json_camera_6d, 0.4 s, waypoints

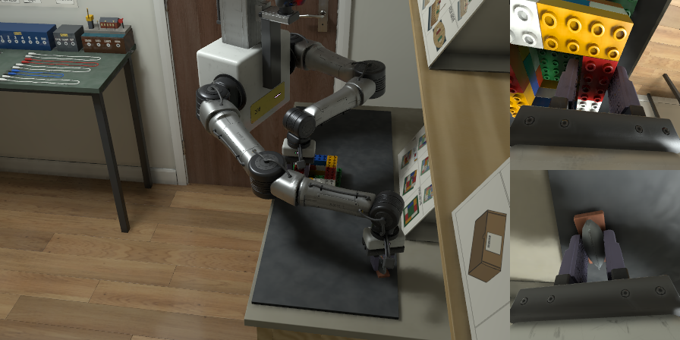R 328 239 1522, 4 82 58, -99 9 -7, 23. L 135 4 1797, 4 82 58, -98 -8 17, 38. Base. Camera 1119, -3 -81 -58
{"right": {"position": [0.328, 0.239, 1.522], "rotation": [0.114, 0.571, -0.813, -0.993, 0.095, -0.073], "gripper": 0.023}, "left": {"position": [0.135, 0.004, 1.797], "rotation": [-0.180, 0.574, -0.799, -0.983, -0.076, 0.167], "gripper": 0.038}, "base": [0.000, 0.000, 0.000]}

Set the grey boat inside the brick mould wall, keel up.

{"right": {"position": [0.322, 0.189, 1.500], "rotation": [0.106, 0.571, -0.814, -0.994, 0.090, -0.066], "gripper": 0.015}, "left": {"position": [0.140, -0.029, 1.785], "rotation": [-0.180, 0.574, -0.799, -0.983, -0.076, 0.167], "gripper": 0.038}, "base": [0.000, 0.000, 0.000]}
